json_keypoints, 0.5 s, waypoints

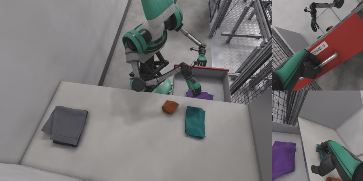R 547 -88 936, 11 1 -99, 99 -9 11, 50, tips 15 14 124, 21 79 125, 4 79 125, -12 80 121, -28 82 109. L 394 281 722, 37 -52 -77, -44 63 -64, 0, tips 17 -40 123, 23 -53 125, 6 -52 125, -12 -56 121, -27 -55 109. Base. Camera 709 -722 1950, -40 29 -87, 68 72 -8
{"right": {"points": [533.2, -88.8, 1055.7, 512.0, -85.1, 932.6, 581.2, -91.2, 940.3], "thumb": [14.9, 14.4, 124.0], "index": [21.0, 79.2, 125.3], "middle": [3.8, 79.3, 125.3], "ring": [-12.5, 79.8, 121.4], "little": [-27.7, 82.0, 109.2]}, "left": {"points": [350.2, 344.1, 814.0, 390.0, 287.6, 715.4, 398.8, 275.0, 728.1], "thumb": [16.6, -39.8, 123.5], "index": [22.8, -53.1, 124.6], "middle": [5.7, -51.7, 124.6], "ring": [-12.3, -55.6, 121.5], "little": [-27.3, -55.2, 109.4]}, "base": [0.0, 0.0, 0.000]}

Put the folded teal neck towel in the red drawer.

{"right": {"points": [607.6, -146.2, 1054.5, 585.4, -124.4, 933.4, 638.9, -169.6, 935.8], "thumb": [15.0, 14.2, 124.0], "index": [20.9, 79.3, 125.3], "ring": [-12.5, 80.0, 121.4], "little": [-27.7, 82.2, 109.2]}, "left": {"points": [351.5, 346.1, 816.7, 390.8, 289.1, 718.1, 399.9, 276.6, 731.0], "thumb": [20.3, -74.4, 103.7], "index": [19.3, -35.2, 115.5], "middle": [4.7, -42.9, 119.5], "ring": [-11.8, -52.1, 119.8], "little": [-27.5, -51.6, 108.5]}, "base": [0.0, 0.1, 0.000]}
